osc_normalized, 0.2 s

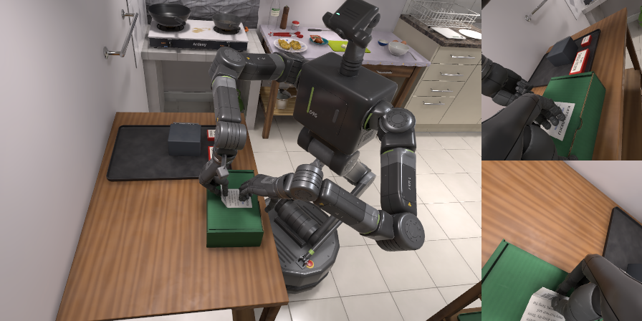R 541 11 102, -35 27 -90, 63 -64 -44, 0, tips 16 39 124, 18 49 125, 6 45 62, -10 43 56, -22 42 51. L 468 97 101, 5 -9 -99, -18 98 -10, 55, tips 15 -12 124, 21 -82 125, 4 -82 125, -12 -83 121, -28 -84 109. Base. Camera 934 473 801, -52 -53 -68, -77 63 10

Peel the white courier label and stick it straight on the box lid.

[0.000, 0.000, 0.000, 0.000, 0.000, 0.000, 1.00, 0.000, 0.000, 0.000, 0.000, 0.000, 0.000, 0.000, 0.000, 0.000, 0.000, 0.000, 0.000, 0.000, 0.000, 0.000, 0.000, 0.000, 0.000, 0.000, 0.000, 0.000, -0.15, 0.000, 0.000, 0.000, 0.000, 0.000, 0.000, 0.000, 0.000, 0.000, 0.000, 0.000, 0.000, 0.000, 0.000, 0.000, 0.000, 0.000, 0.000]
